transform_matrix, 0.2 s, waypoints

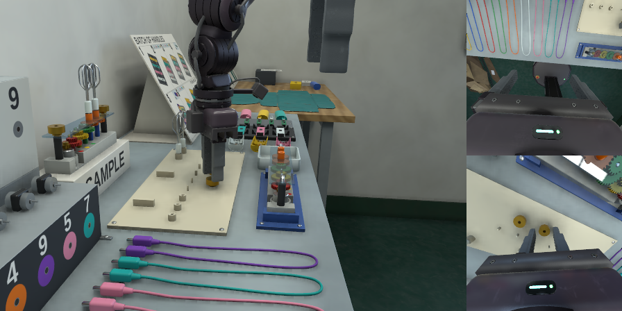R 511 -182 835, 0 0 -100, -49 87 0, 35. L 366 131 1063, 0 0 -100, 0 -100 0, 110. Base. Camera 416 529 1082, 8 -95 -29, -100 -9 2
right matrix: -0.872 -0.490 -0.004 0.511 -0.490 0.872 -0.002 -0.182 0.005 0.000 -1.000 0.835; gripper: 0.035
left matrix: 1.000 0.000 -0.002 0.366 0.000 -1.000 0.001 0.131 -0.002 -0.001 -1.000 1.063; gripper: 0.110
base: 0.000 0.000 0.000

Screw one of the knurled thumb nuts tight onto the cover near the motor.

right matrix: -0.871 -0.491 -0.002 0.511 -0.491 0.871 -0.002 -0.182 0.003 -0.001 -1.000 0.824
left matrix: 1.000 0.000 -0.003 0.366 0.000 -1.000 0.001 0.131 -0.003 -0.001 -1.000 1.063
